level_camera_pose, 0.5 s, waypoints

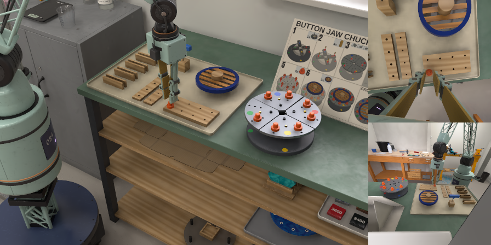R -85 949 1371, 1 100 0, 65 -1 -76, 26. Base. Camera 1025, -2 62 78, 100 4 0
R479737593501600500565499424026 B500500500

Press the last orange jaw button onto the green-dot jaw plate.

R479743593499600500565500424026
